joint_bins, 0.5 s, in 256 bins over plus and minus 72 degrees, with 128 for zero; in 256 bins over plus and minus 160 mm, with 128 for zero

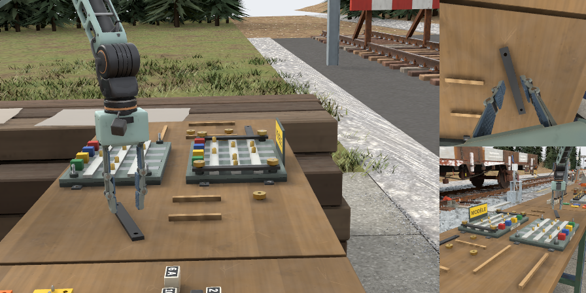R joints 1 53 -36 97 41 44 13, 494 -236 55, 0 -1 -100, -94 -34 1, 42. Torso joints 438. Base. Camera 667 -1386 439, 2 97 -24, 100 -2 -2

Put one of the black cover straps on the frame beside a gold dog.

130 133 132 127 131 122 126 77 128 128 128 128
